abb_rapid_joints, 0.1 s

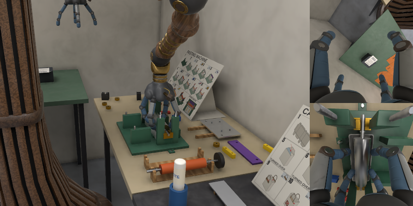R joints 44 76 -136 115 53 -59 -48, 454 -185 62, 0 -2 -100, -72 69 -1, 83, tips 0 -56 180, 52 -2 179, 0 47 177, -46 3 177. L joints 14 93 100 130 -86 -80 -54, 204 661 382, 0 0 -100, 0 -100 0, 195, tips 0 110 179, 110 0 179, 0 -110 179, -110 0 179. Torso joints 544. Base. Camera 51 -1338 605, 30 89 -35, 95 -31 2
T_ROB_R: MoveAbsJ [43.5,76.4,-136.1,115.0,53.0,-58.8,-47.9], vmax, fine, tool0;
T_ROB_R: g_MoveTo 83.3;
T_ROB_R: Set_thumb [0.0,-55.7,179.8];
T_ROB_R: Set_index [51.9,-1.5,178.8];
T_ROB_R: Set_middle [-0.1,47.2,177.5];
T_ROB_R: Set_ring [-46.4,2.7,177.2];
T_ROB_L: MoveAbsJ [13.9,93.1,100.2,130.0,-85.9,-80.3,-54.0], vmax, fine, tool0;
T_ROB_L: g_MoveTo 195.4;
T_ROB_L: Set_thumb [0.0,109.7,178.9];
T_ROB_L: Set_index [109.7,0.0,178.9];
T_ROB_L: Set_middle [0.0,-109.8,178.8];
T_ROB_L: Set_ring [-109.8,0.0,178.8];
Set_torso [544.3];
Set_base [0.0,0.0,0.0];

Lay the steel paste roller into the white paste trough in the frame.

T_ROB_R: MoveAbsJ [43.4,75.9,-136.4,114.4,52.2,-58.8,-47.5], vmax, fine, tool0;
T_ROB_R: g_MoveTo 61.5;
T_ROB_R: Set_thumb [0.0,-40.7,175.8];
T_ROB_R: Set_index [35.9,-0.5,174.8];
T_ROB_R: Set_middle [-0.1,35.2,174.5];
T_ROB_R: Set_ring [-34.4,-0.3,174.2];
T_ROB_L: MoveAbsJ [13.8,93.2,100.1,130.0,-86.0,-80.3,-53.9], vmax, fine, tool0;
Set_base [0.0,0.1,0.0];
